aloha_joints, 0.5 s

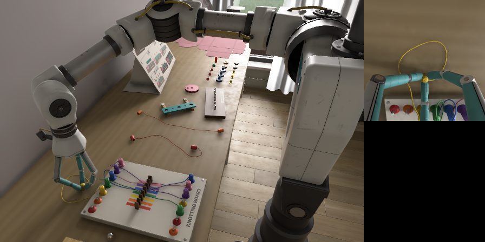R joints 96 3 -116 64 -76 69 -7, 574 106 20, 0 -1 -100, -43 -90 0, 8, tips 0 -10 198, 10 6 199, -9 6 199. Torso joints 338. Base. Camera 114 502 645, 28 -76 -59, -93 -36 1
[1.673, 0.051, -2.018, 1.119, -1.325, 1.201, -0.117, 0.05, 0.000, -0.010, 0.198, 0.010, 0.006, 0.199, -0.009, 0.006, 0.199, 0.338, 0.000, 0.000, 0.000]

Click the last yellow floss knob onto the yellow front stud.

[1.730, 0.078, -1.998, 1.195, -1.312, 1.231, -0.078, 0.03, 0.000, 0.004, 0.193, -0.010, -0.005, 0.190, 0.010, -0.007, 0.190, 0.338, 0.000, 0.000, 0.000]
